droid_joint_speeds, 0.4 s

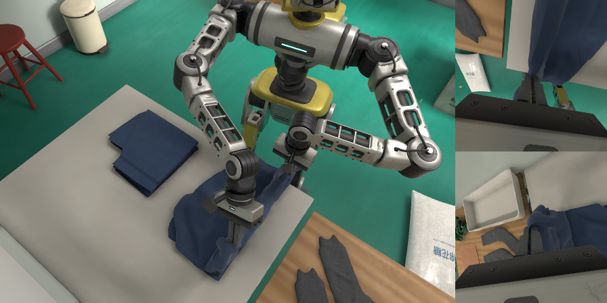R joints 93 0 -100 56 -104 57 79, 632 64 247, 51 19 -84, -18 -93 -32, 3. L joints 73 38 -80 123 -102 97 72, 341 110 190, 0 0 -100, -19 -98 0, 4. Torso joints 463. Base. Camera 904 156 1052, -52 -23 -82, -43 90 2

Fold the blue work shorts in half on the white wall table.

[0.02, 0.11, 0.01, 0.12, 0.04, 0.07, -0.03, 1.00, 0.03, -0.17, -0.05, -0.02, -0.04, 0.10, 0.15, 0.95, 0.000, 0.000, 0.000, 0.000]
